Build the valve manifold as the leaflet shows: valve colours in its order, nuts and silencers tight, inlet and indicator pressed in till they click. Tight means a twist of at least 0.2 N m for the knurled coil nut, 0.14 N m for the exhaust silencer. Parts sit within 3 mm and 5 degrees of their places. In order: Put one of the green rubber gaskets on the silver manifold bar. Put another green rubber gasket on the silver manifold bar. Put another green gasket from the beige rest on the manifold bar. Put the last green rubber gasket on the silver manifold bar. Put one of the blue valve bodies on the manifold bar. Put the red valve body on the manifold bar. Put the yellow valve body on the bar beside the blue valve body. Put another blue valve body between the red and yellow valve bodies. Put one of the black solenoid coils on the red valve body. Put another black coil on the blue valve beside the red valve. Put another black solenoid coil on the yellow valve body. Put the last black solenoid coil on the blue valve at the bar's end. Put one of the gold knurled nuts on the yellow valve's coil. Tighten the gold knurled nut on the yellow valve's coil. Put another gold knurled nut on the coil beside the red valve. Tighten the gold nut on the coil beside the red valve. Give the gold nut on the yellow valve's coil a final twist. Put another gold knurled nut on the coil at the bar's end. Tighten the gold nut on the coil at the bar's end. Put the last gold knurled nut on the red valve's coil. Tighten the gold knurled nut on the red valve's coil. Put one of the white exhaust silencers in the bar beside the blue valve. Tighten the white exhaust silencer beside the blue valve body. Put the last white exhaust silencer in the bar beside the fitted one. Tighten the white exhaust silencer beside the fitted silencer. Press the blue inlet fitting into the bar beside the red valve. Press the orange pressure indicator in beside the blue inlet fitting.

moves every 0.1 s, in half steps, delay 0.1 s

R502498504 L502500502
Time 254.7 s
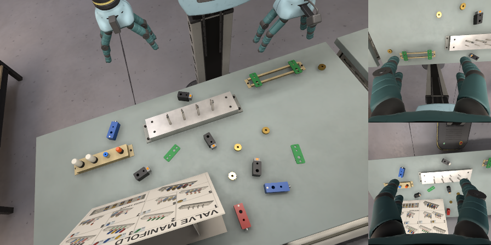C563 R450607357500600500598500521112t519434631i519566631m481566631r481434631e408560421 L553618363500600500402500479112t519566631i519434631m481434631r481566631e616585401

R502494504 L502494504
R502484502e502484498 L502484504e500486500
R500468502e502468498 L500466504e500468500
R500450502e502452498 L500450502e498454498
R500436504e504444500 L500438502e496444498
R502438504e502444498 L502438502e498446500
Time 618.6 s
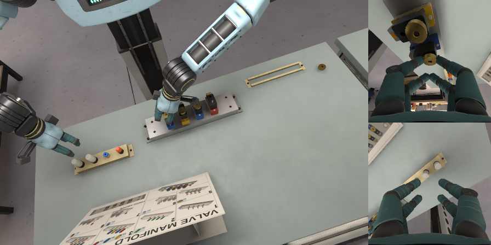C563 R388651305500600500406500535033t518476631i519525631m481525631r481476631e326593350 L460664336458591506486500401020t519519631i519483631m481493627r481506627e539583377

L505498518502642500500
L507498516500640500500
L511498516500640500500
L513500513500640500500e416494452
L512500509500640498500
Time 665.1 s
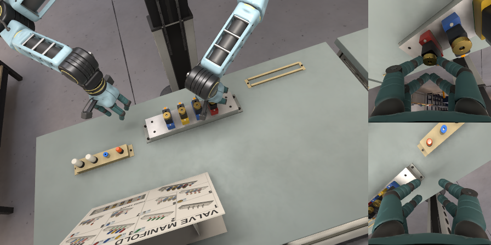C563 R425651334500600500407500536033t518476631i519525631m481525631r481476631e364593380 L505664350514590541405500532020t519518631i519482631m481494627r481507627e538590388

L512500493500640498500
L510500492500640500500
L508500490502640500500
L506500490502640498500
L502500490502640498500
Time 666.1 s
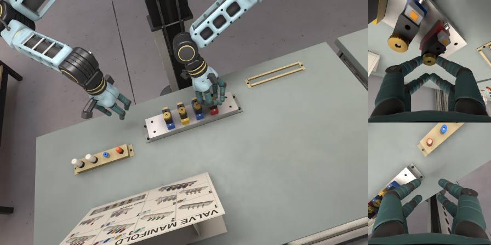C563 R425651334500600500407500536033t518476631i519525631m481525631r481476631e364593380 L507664344536590474558500581020t519518631i519482631m481494627r481507627e546576388

hold
L502500502500496502500t500493498i500512496r500499499
L504498502500488502500t500498499i500504499m500501500
L504498506500452502500t500501500i500499500m500499500r500501500
L506496510500412500500t500503500i500497500m500497500r500503500
L505496514500380500500t500505500i500495500m500494501r500505501
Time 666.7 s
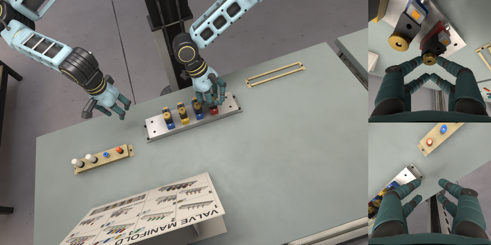C563 R425651334500600500407500536033t518476631i519525631m481525631r481476631e364593380 L507664345537590478551500586022t519519631i519481631m481493627r481508627e546577388

L501498516500366500500t500508500i500492500m500486503r500513503
L499498518500362500500i500495500m500485503r500513503
L497500518498360500500t500502500m500488502r500511502
L495498516498360500500m500493501r500507501
L493500514498362500500m500496501
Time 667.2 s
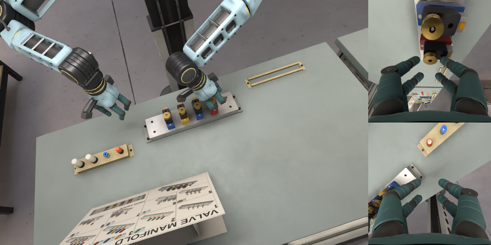C563 R425651334500600500407500536033t518476631i519525631m481525631r481476631e364593380 L507663348540590518460500591037t519527631i519474632m481479630r481521630e537585387

L492500510500362500500r500503501
L490500510500362500500
L488498507500360500500m500499500
L488498505498360500500e569508515
L490498500498360502500e585504522
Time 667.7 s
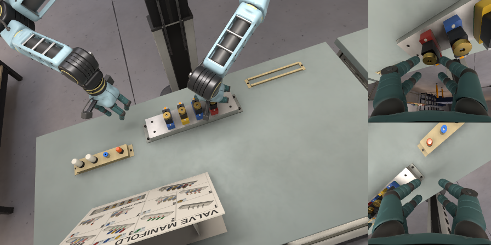C563 R425651334500600500407500536033t518476631i519525631m481525631r481476631e364593380 L504663350506590543401501512036t519526631i519474632m481475631r481526631e540590389

L490498498498360502500
L492498494500360502500
L492498494500360502500
L494498492498360502500
L496498492498360502500
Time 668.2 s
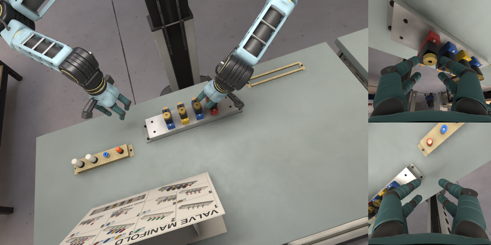C563 R425651334500600500407500536033t518476631i519525631m481525631r481476631e363593380 L501664349467591527439501421036t519526631i519474632m481474631r481526631e560591395

L500498490498360502500
L502496490498362504500
L504496492498362504500
L504498494498362504500
L506500494498360502500e498492496
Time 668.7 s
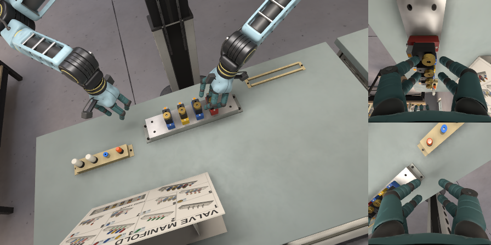C563 R425651334500600500407500536033t518476631i519525631m481525631r481476631e363593380 L500664345461591484536499407036t519526631i519474631m481474631r481526631e573587404

L508502494498360502500
L510500496498358502500
L512498495496366502500
L510498500496404500500
L506498502498448500500
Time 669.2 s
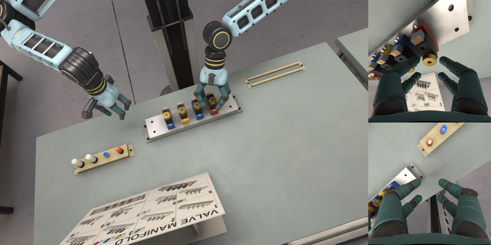C563 R425651334500600500407500536033t518476631i519525631m481525631r481476631e364593380 L503664343492590458598500482036t519526631i519474631m481474631r481526631e570590402

hold
hold
hold
Lt500494500i500507500m500506500r500494500
L500498502500502498500t500488500i500513500m500512500r500488500
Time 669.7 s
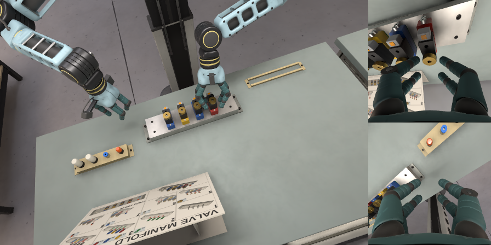C563 R425651334500600500407500536033t518476631i519525631m481525631r481476631e364593380 L504664343502590456600500505036t519526631i519474631m481474631r481526631e568592401

L500498502500512498500t500488500i500513500r500488500
L498498502500526500500t500498500i500504499m500502500r500497499
L496498504500554500500t500497498i500508496m500504498r500495497
L494498504500582500500t500493496i500514494m500509496r500491495
L492498506500610500500t500491496i500515494m500511495r500489495e535464518
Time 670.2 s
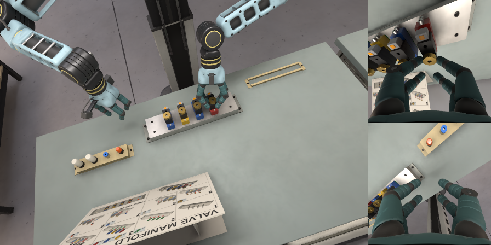C563 R425651334500600500407500536033t518476631i519525631m481525631r481476631e364593380 L503664343497590457600499491022t519519631i519481632m481484631r481516630e569591402

L492498510500626500500t500489496i500516494m500510496r500491496
L493498512500636500500t500490497m500505498r500495499
L495498512500638500500
L499498518500640500500
L507498522502642500500
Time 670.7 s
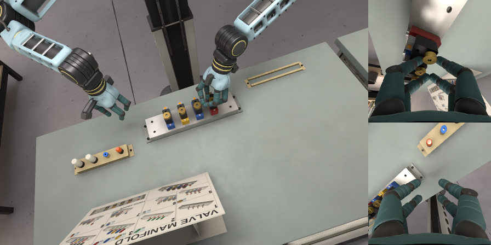C563 R425651334500600500407500536033t518476631i519525631m481525631r481476631e363593380 L500664344467590472564499423020t519518630i519481632m481493627r481506627e574586404

L517500525502644500500t500492498i500517494m500504499r500496499
L519500521502644500500t500492498
L519500517502642500500
L521500511502640498500t501490496i500514494
L520500507500640498500
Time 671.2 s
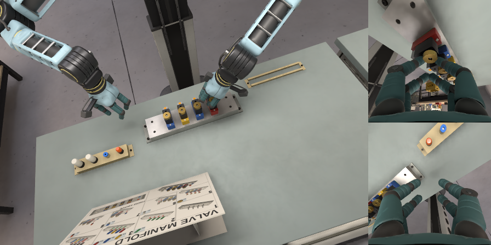C563 R425651335500600500407500536033t518476631i519525631m481525631r481476631e364594380 L499664349461590518456499410016t518517631i519484631m481493628r481506627e564591398

L522500505500640498500
L522500501500640498500
L522500497500640496500
L520500493498640496500
L518500489498642498500
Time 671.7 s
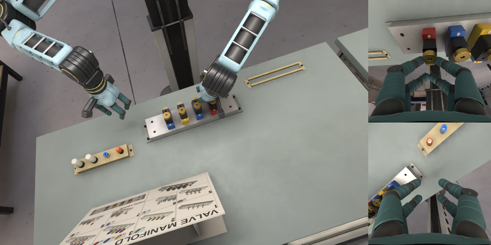C563 R425651335500600500407500536033t518476631i519525631m481525631r481476631e364594379 L503664352495590544400499491016t518516631i519484631m481493628r481506627e544591390

L513498487500642498500
L511498485500642498500
L505498484498640498500
L501498484498640498500
L497498484500642498500
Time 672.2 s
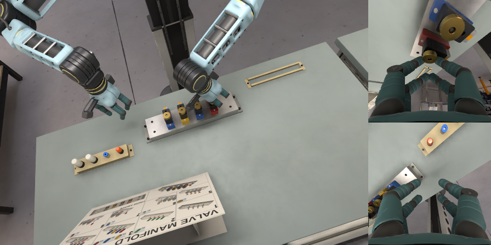C563 R426651334500600500407500536033t518476631i519525631m481525631r481476631e364594380 L508664350535590526441500581016t518516631i519484631m481493628r481506627e537587388

L493498484500642500500i499515494e528456499
L489500486500642500500i499515494e536452502
L486498491500634500500i499515494
L486498497502596500500i499515494
Li499515494
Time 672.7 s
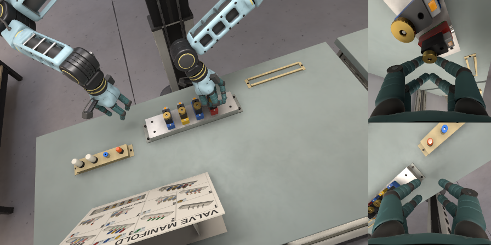C563 R426651334500600500407500536033t518476631i519525631m481525631r481476631e364594380 L508664344541590483539500592016t519516630i519484631m481493628r481506627e544577388

Li498515494
Li498516494
Li498516494
L498498504500500500500i498516494
Lt500490496i498516493
L498498504i498516493
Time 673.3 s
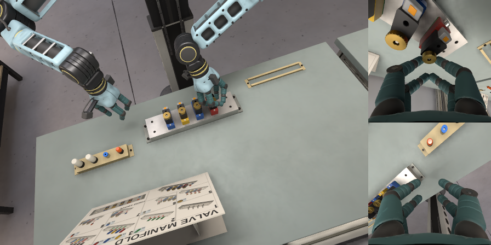C563 R425651334500600500407500536033t518476631i519525631m481525631r481476631e363593380 L508664344536590475558499582017t519516630i519483632m481493628r481506627e546575388

Li498516494
L500498502i498516494
Li498516494
L500498504t500490497i498516494
Li498516494
L500498502i498516494
Li498516494
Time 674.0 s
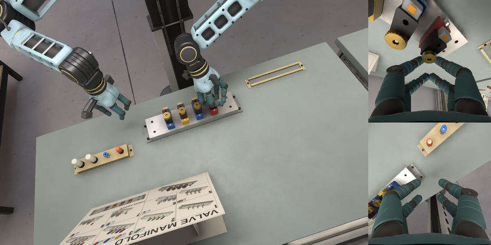C563 R425651334500600500407500536033t518476631i519525631m481525631r481476631e363594380 L508664344537590475558499581017t519516630i519483632m481493628r481506627e546575388

Li498516494
Li498516494
Li498516494
L498500504t500494498i499509497m500502499r500498499
L494500508500498502500t500499500i500501500m500501500r500499500
L493498512498478502500t500502500i500498500m500498500r500502500
L497496514498436502500t500504500i500496500m500496500r500504500
L499496516498398500500t500509500i500492499m500488501r500513501
L501496516500374500500t500510500m500486502r500515502
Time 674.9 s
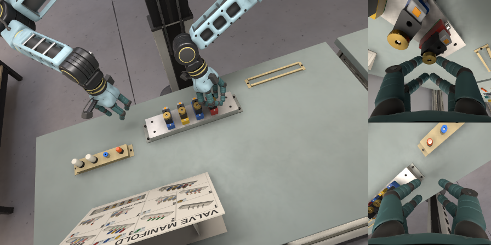C563 R425651334500600500407500536033t518476631i519525631m481525631r481476631e363594380 L507664345539590479547500588023t519519631i519480632m481491628r481508628e545576388

L501500516500366500500t500505500i500496499m500488502r500514502
L501502516500364500500m500492502r500509502
L499504516498364500500t500499500m500495501
L495502516498364500500t500499500m500497501r500503501
L495500512498384500500
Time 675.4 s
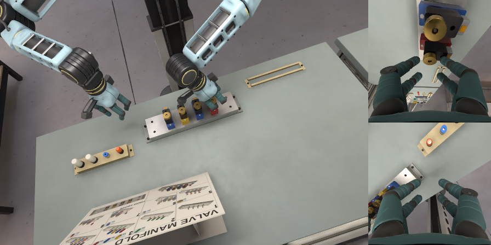C563 R425651334500600500407500536033t518476631i519525631m481525631r481476631e364594380 L507664348539590520454500589037t519527631i519474631m481476630r481524630e536585387

L496500508500426500500
hold
hold
hold
hold
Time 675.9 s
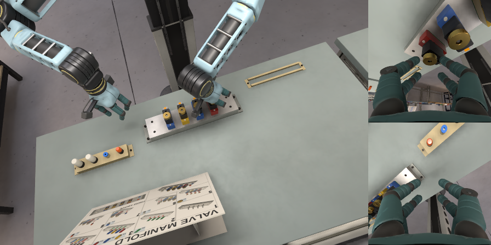C563 R425651334500600500407500536033t518476631i519525631m481525631r481476631e363594380 L505664350524590537415500553036t519526631i519474631m481474631r481525631e536589388

L502496502498500502500
hold
hold
L500498504
hold
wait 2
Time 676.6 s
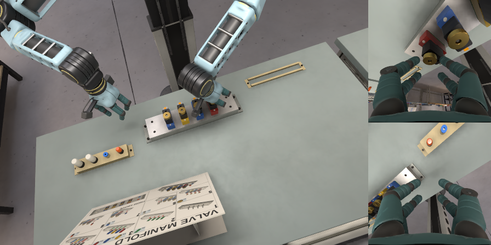C563 R425651334500600500407500536033t518476631i519525631m481525631r481476631e363594380 L505664350523590536415500553036t519526631i519474631m481474631r481525631e537588388

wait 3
Lt500488500i500511500m500512500r500489500
hold
Lt500489500i500512500m500511500r500488500
Lt500496498i500507498m500506498r500494498
L502500504t500486493i500522489m500518490r500482490
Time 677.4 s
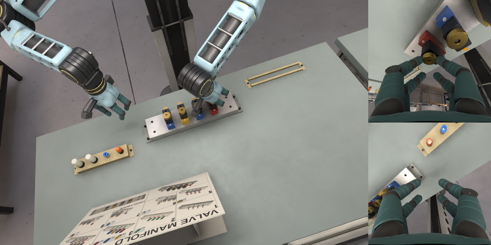C563 R425651334500600500407500536033t518476631i519525631m481525631r481476631e363594380 L505663350523590536415500553022t519518632i519480632m481486631r481514631e537588388

Lt500477487i500535479m500529481r500471481
Lt500475487i500537477m500527481r500473482
Lt500473487i500538477m500524484r500476485
Lt500474487r500476485
hold
hold
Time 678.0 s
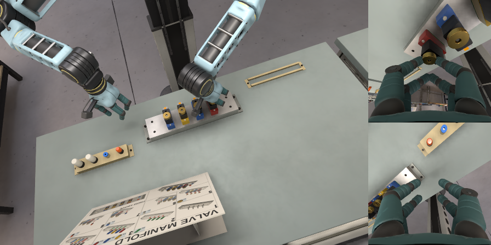C563 R425651334500600500407500536033t518476631i519525631m481525631r481476631e364594380 L505664350523590537415500553018t518517630i519482631m481495626r481505626e537588388

L504496500498538500500
L506496496498576500500
L508496494500606500500
L506498492500608500500
L502498494500580500500
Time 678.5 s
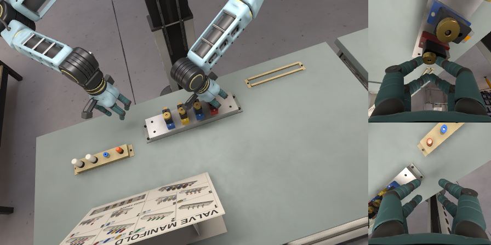C563 R425651334500600500407500536033t518476631i519525631m481525631r481476631e364594380 L507664349534590527438501578018t519517630i519482631m481495626r481505626e537586387

L500498498500544500500
hold
hold
hold
L500498502500500500500t500475488i500539476r500477484
hold
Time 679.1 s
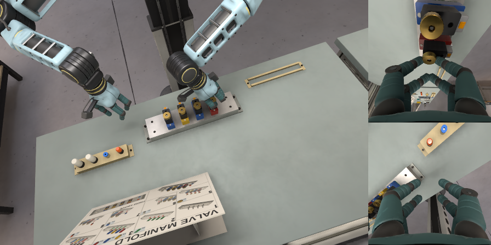C563 R425651334500600500407500536033t518476631i519525631m481525631r481476631e364594380 L508664348542590514468500595018t519516630i519482631m481495626r481505626e538584387

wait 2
L498498502500500502500t499479491i500534481m500521487r500480487
L496498502500498502500t500491497i500516494m500509495r500491495
Lt500501500i500499500m500499500r500501500
L496498502498498500500t500503500i500497500m500497500r500503500
Lt500504500i500496500m500496500r500504500
Lt500508500i500493499m500488502r500513502
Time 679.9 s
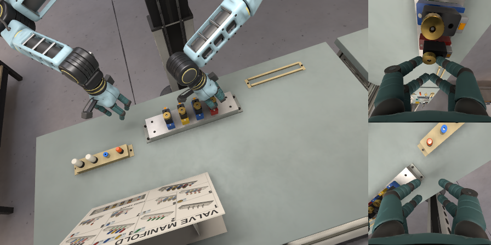C563 R425651334500600500407500536033t518476631i519525631m481525631r481476631e363594380 L507664348541590515466500594023t519519630i519479631m481493627r481507627e538584387

Li500494500m500486504r500515504
Lt500504501i500497500m500487504r500514504
Lm500491502
L502498502r500505501
L498496500502498500500
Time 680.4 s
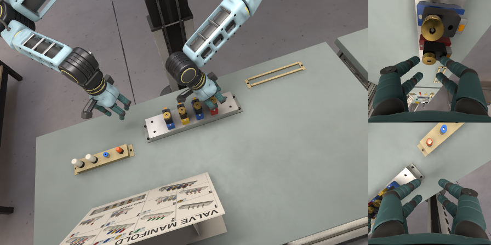C563 R425651334500600500407500536033t518476631i519525631m481525631r481476631e364594380 L507664348541590514466501594036t519526631i519474631m481477631r481523631e538584387

L496492498m500498500r500502500
hold
hold
hold
hold
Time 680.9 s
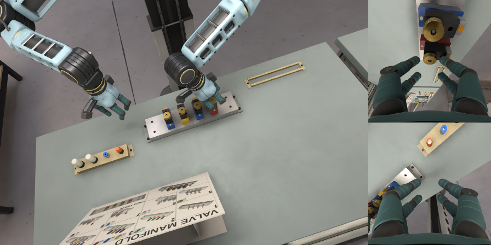C563 R425651334500600500407500536033t518476631i519525631m481525631r481476631e364594380 L506663348541590515465500594036t519526631i519474631m481474631r481526631e536584387

Lt499488500i500512500m500511500r500488500
hold
Lt500489500i500512500m500511500r500488500
Lt500496498i500506498m500505498r500495498
Lt500486492i500521489m500517491r500483490
Lt500477487i500534479m500528482r500472481
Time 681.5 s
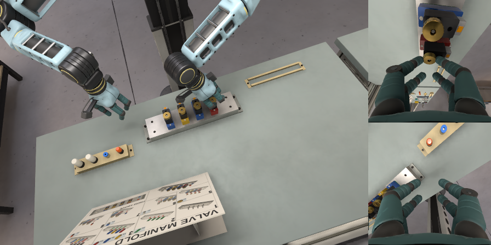C563 R425651334500600500407500536033t518476631i519525631m481525631r481476631e364594380 L506663348541590515465500594021t519518632i519481632m481485630r481513631e536584387

Lt500475487i500536478m500527482r500473482
Lt500475489m500522487r500479487
Lt500481491i500528483m500521488r500480488
Lt500480491i500529482m500521487r500479487
Lt500480490i500531481m500522485r500478485
hold
L502500502500500500500
hold
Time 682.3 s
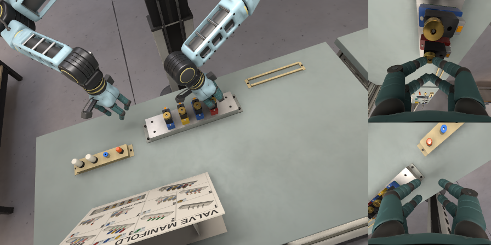C563 R425651334500600500407500536033t518476631i519525631m481525631r481476631e364594380 L506662347541590515465500594008t519512628i519488629m481495626r481505626e537584387

hold
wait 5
L502502504500498500500i500530481m500522486r500478486
L504506504500496500500t500488494i500520489m500512493r500488493
L504506504500498500500t500503500i500500499m500493502r500507502
Lt500513502i500487502m500481505r500520505
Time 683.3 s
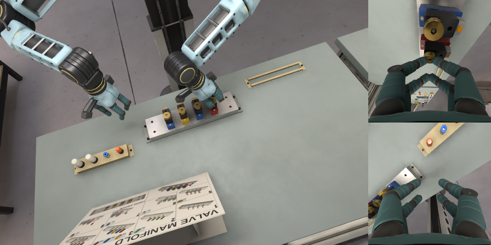C563 R425651334500600500407500536033t518476631i519525631m481525631r481476631e364594380 L506662347540590515465500594008t519513629i519488629m481494626r481505626e537584387

L502506504500502500500t500514503i500484503m500481505r500520505
Lt500516503i500482503
L502502504t500507501m500493501
Lt500501500i500498500
Lt500498500i500502500
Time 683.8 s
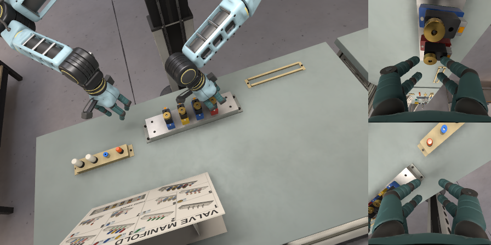C563 R425651334500600500407500536033t518476631i519525631m481525631r481476631e364594380 L506663347540590515465500594040t518528631i519472631m481476631r481525631e537584387

hold
L504500504500500498500
L504504506t500499500
hold
hold
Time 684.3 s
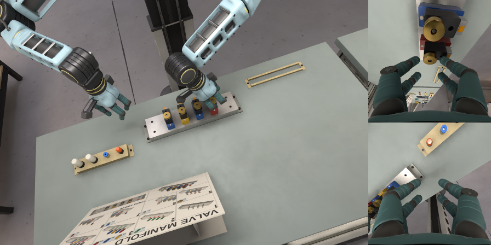C563 R425651334500600500407500536033t518476631i519525631m481525631r481476631e364594380 L507663348541590515465500594037t518527631i519474631m481474631r481525631e537584387

hold
Lt500494500i500506500m500506500r500494500
Lt500488500i500512500m500512500r500488500
Lt500488500i500512500m500512500r500488500
Lt500497499i500505499m500505499r500495499
